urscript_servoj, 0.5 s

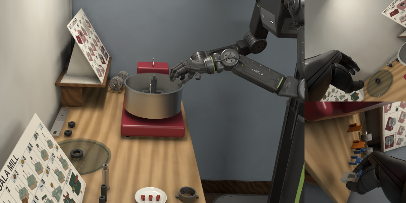R joints -8 24 -13 90 -26 -51 21, 436 -381 74, 1 -58 -81, 100 1 0, 11, tips 13 23 104, 13 54 105, 5 38 52, -8 35 48, -18 35 43. L joints -10 27 -10 125 -9 -43 35, 503 222 303, 57 1 -82, -82 1 -57, 22, tips 12 -22 104, 18 -57 106, 3 -57 106, -11 -58 102, -23 -59 92. Torso joints 922. Base. Camera 645 1534 795, -4 -91 -40, -100 2 5
servoj([-0.1383, 0.4193, -0.2192, 1.5772, -0.4563, -0.8906, 0.3687]) # right
rq_move(222) # right
set_thumb([0.013, 0.023, 0.104]) # right
set_index([0.013, 0.054, 0.105]) # right
set_middle([0.005, 0.038, 0.052]) # right
set_ring([-0.008, 0.035, 0.048]) # right
set_little([-0.018, 0.035, 0.043]) # right
servoj([-0.1661, 0.4755, -0.1696, 2.1870, -0.1519, -0.7518, 0.6025]) # left
rq_move(184) # left
set_thumb([0.012, -0.022, 0.104]) # left
set_index([0.018, -0.057, 0.106]) # left
set_middle([0.003, -0.057, 0.106]) # left
set_ring([-0.011, -0.058, 0.102]) # left
set_little([-0.023, -0.059, 0.092]) # left
set_torso([0.922])
set_base([0.000, 0.000, 0.0000])

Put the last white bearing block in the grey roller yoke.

servoj([-0.1376, 0.4214, -0.2180, 1.5734, -0.4524, -0.8862, 0.3688]) # right
rq_move(255) # right
set_thumb([0.014, 0.038, 0.099]) # right
set_index([0.015, 0.039, 0.100]) # right
set_ring([-0.008, 0.035, 0.047]) # right
servoj([-0.1630, 0.4721, -0.1738, 2.1872, -0.1557, -0.7559, 0.6007]) # left
set_index([0.018, -0.056, 0.106]) # left
set_base([-0.033, 0.115, 0.0012])
